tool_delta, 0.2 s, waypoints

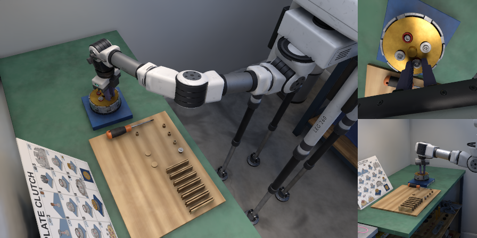R -221 829 767, 0 100 0, 46 0 89, 19. Base. Camera 933, 5 78 62, 100 -7 0

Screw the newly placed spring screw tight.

R501497499500500557481 B500500500
